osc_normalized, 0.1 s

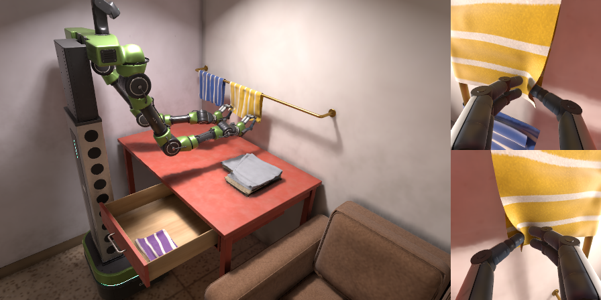R 809 -232 1013, 94 7 33, -32 -2 95, 8, tips 0 -12 144, 12 13 145, -12 13 145. L 793 -16 1014, 95 6 32, 32 2 -95, 9, tips 0 13 144, 12 -13 145, -12 -13 145. Base. Camera -394 -1556 1747, 53 70 -47, 81 -58 4

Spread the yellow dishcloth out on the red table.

[0.000, 0.000, 0.000, 0.000, 0.000, 0.000, 0.74, 0.000, -0.040, 0.011, 0.000, 0.029, 0.007, 0.000, 0.025, 0.008, 0.000, 0.000, 0.000, 0.000, 0.000, 0.000, 0.71, 0.000, 0.000, 0.000, 0.000, 0.000, 0.000, 0.000, 0.000, 0.000, 0.000, 0.000, 0.000]
